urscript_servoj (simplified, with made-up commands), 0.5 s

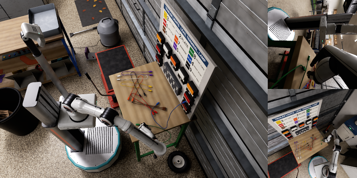R joints 30 68 53 -86 -150 31, 599 -137 48, 20 75 -63, -95 32 7, 8, tips 21 45 177, 22 88 178, 9 62 105, -14 57 94, -30 56 84. Torso joints 578. Base. Camera 557 -707 1564, -2 53 -85, 100 -5 -5
servoj([0.5275, 1.1945, 0.9243, -1.5089, -2.6223, 0.5497])
rq_move(239)
set_thumb([0.021, 0.045, 0.177])
set_index([0.022, 0.088, 0.178])
set_middle([0.009, 0.062, 0.105])
set_ring([-0.014, 0.057, 0.094])
set_little([-0.030, 0.056, 0.084])
set_torso([0.578])
set_base([0.000, 0.000, 0.0000])

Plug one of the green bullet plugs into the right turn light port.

servoj([0.5639, 1.2661, 0.9044, -1.4728, -2.5925, 0.3759])
set_thumb([0.021, 0.044, 0.177])
set_middle([0.009, 0.062, 0.106])
set_base([0.000, 0.000, 0.0004])
